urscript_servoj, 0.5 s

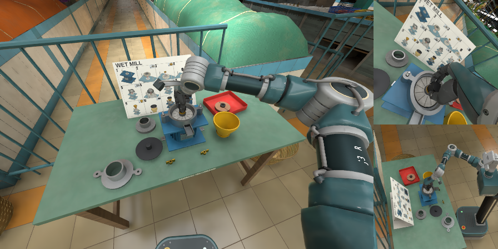R joints 94 35 -89 104 62 -71 60, 585 -9 190, 1 2 -100, 97 24 1, 22, tips 15 26 124, 24 62 126, 6 63 125, -10 43 56, -22 42 51. Torso joints 608. Base. Head -3 47. Camera 132 -8 568, 67 -4 -74, -6 -100 0
servoj([1.6467, 0.6028, -1.5587, 1.8072, 1.0902, -1.2387, 1.0495])
rq_move(197)
set_thumb([0.015, 0.026, 0.124])
set_index([0.024, 0.062, 0.126])
set_middle([0.006, 0.063, 0.125])
set_ring([-0.010, 0.043, 0.056])
set_little([-0.022, 0.042, 0.051])
set_torso([0.608])
set_base([0.000, 0.000, 0.0000])
set_head([-0.0604, 0.8279])

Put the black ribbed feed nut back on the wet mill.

servoj([1.6554, 0.6017, -1.5507, 1.8043, 1.1026, -1.2482, 1.0427])
rq_move(157)
set_thumb([0.015, 0.016, 0.125])
set_index([0.024, 0.074, 0.126])
set_middle([0.006, 0.073, 0.125])
set_ring([-0.010, 0.042, 0.058])
set_little([-0.022, 0.041, 0.052])
set_base([0.000, 0.000, -0.0002])
set_head([-0.0618, 0.8274])
